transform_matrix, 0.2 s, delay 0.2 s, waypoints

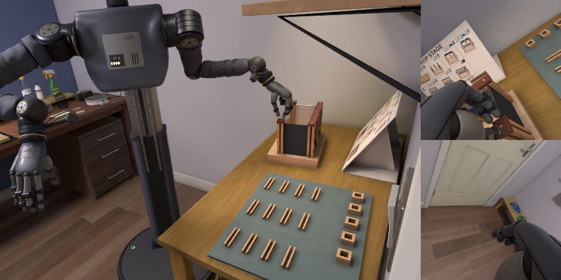R 483 -207 253, 0 0 -100, 100 0 0, 96, tips 15 -12 123, 21 106 124, 4 106 125, -13 107 122, -28 104 102. L 55 575 225, 0 0 -100, -54 -84 0, 9, tips 15 -36 125, 24 -61 126, 7 -60 126, -10 -40 66, -22 -39 60. Base. Camera 1176 178 664, -90 7 -42, 12 99 -9
right matrix: 0.000 1.000 -0.001 0.483 1.000 0.000 -0.001 -0.207 -0.001 -0.001 -1.000 0.253; gripper: 0.096; thumb: 0.015 -0.012 0.123; index: 0.021 0.106 0.124; middle: 0.004 0.106 0.125; ring: -0.013 0.107 0.122; little: -0.028 0.104 0.102
left matrix: 0.844 -0.537 0.000 0.055 -0.537 -0.844 -0.004 0.575 0.002 0.003 -1.000 0.225; gripper: 0.009; thumb: 0.015 -0.036 0.125; index: 0.024 -0.061 0.126; middle: 0.007 -0.060 0.126; ring: -0.010 -0.040 0.066; little: -0.022 -0.039 0.060
base: 0.000 0.000 0.000

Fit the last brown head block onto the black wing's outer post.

right matrix: 0.000 1.000 -0.001 0.484 1.000 0.000 0.000 -0.208 0.000 -0.001 -1.000 0.253
left matrix: 0.844 -0.537 0.008 0.055 -0.537 -0.844 0.000 0.575 0.007 -0.005 -1.000 0.239; gripper: 0.008; thumb: 0.015 -0.035 0.125; index: 0.024 -0.059 0.126; middle: 0.006 -0.059 0.125; little: -0.021 -0.039 0.060
base: 0.000 0.000 -0.001
